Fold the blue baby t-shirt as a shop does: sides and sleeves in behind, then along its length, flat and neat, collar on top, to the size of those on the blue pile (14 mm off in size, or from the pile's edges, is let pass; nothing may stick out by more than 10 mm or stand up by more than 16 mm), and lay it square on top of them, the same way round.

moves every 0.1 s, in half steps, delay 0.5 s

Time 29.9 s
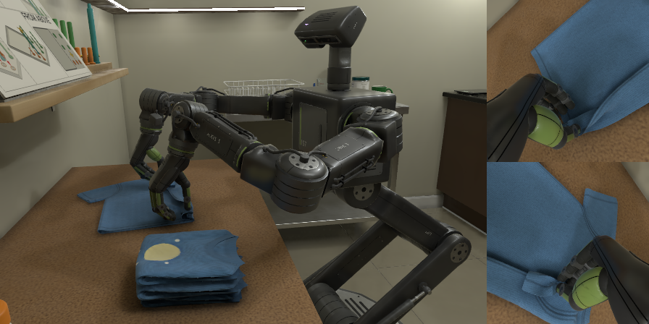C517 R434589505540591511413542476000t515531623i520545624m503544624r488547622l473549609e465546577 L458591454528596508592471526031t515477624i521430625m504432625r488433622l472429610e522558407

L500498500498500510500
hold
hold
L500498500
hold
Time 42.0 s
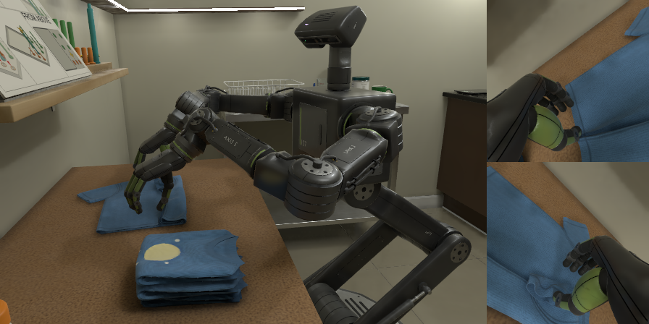C517 R434585504493600498404493473041t515519624i521575625m504575625r487576622l473578609e467546588 L445585449484599495595517527032t515476624i521430625m504429625r488430622l473427609e527560402

R516512501499500512500 L519514507499500503500
R513514500496500511500e501502502 L515516504499500503500
R510516502497500508500e501504502 L510516502499500503500
R507514501498500505500 L505516502499500503500
R499512498498500505500 L505512502499500503500
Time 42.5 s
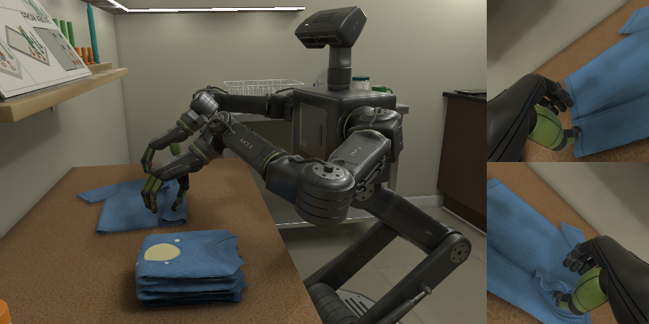C517 R439584504483598495405482473041t515519624i521575625m504575625r487576622l473578609e467547590 L453587451480598494594521527032t515476624i521430625m504429625r488430622l473427609e531561400

R487504495 L506504504i500499500r500503500l500504500
R480498494 L506500504t500495499i500501500m500501500r500504500
R478496495 L506500504t501491498i500504499m500503499l500504500
R482494495 L509500505t501489498i499506499
R485492496 L511498504t501493499
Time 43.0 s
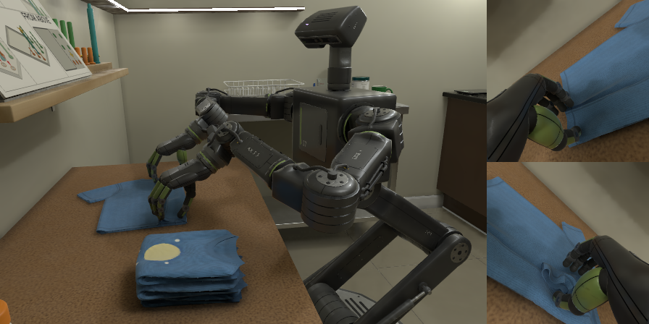C517 R441588504475597493407474473041t515519624i521575625m504575625r487576622l473578609e467549590 L455592451477597494593524526031t515476624i521430625m504429625r488430622l473427609e533564399

R484490494 L509496505t500499500i500501500m500502500r500502500l500502500
R482492495 L509496505t500503501i500499501
R480494496 L507498506t499504502r500502500l500503500
R480494496 L506498504t499504502r500502500
R485494496 L505498502m500500501l500502500
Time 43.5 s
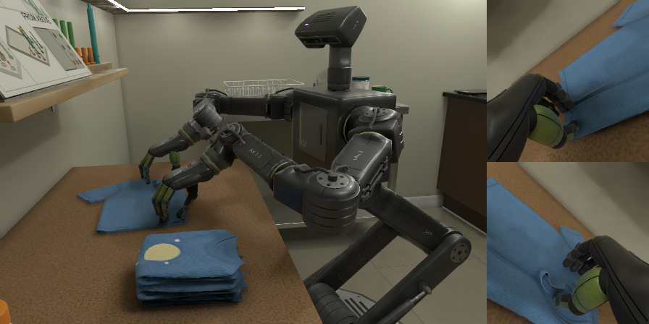C517 R435588502475597493407474473041t515519624i521575625m504575625r487576622l473578609e467548589 L457592452477597493593524526017t516465622i520435624m504432624r488434622l472432609e533564399

R493496499 Lm500501501r500502500l500502500
hold
Lr499502500
Ll500501500
Lr500501500
